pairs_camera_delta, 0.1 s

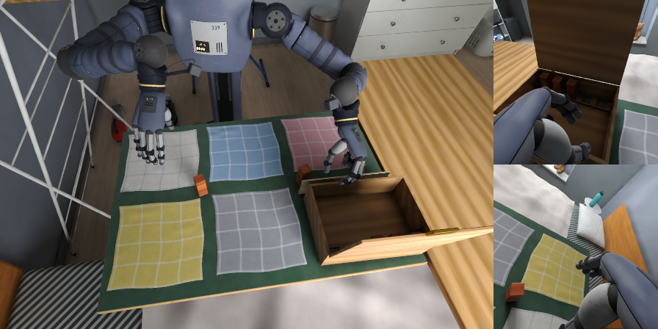R -214 -57 736, -1 58 82, -10 81 -58, 96, tips 15 -12 123, 21 106 124, 4 106 125, -13 107 122, -28 104 102. L 244 28 771, -39 80 45, -71 -58 41, 37, tips 15 -21 124, 24 -73 125, 7 -73 125, -10 -40 66, -21 -40 60. Base. Camera 799, 0 -58 -82

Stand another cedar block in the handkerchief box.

R: position x=+0 y=+0 z=+0 rotation rx=+0.0 ry=-0.1 rz=+0.1 thumb thumb_x=+0 thumb_y=+0 thumb_z=+0 | L: position x=-20 y=-19 z=+21 rotation rx=+0.6 ry=+3.8 rz=+7.7 grip=+1 thumb thumb_x=+0 thumb_y=+0 thumb_z=+0 index index_x=+1 index_y=+0 index_z=+0 middle middle_x=+0 middle_y=+0 middle_z=+0 ring ring_x=+0 ring_y=+0 ring_z=+0 little little_x=+0 little_y=+0 little_z=+0
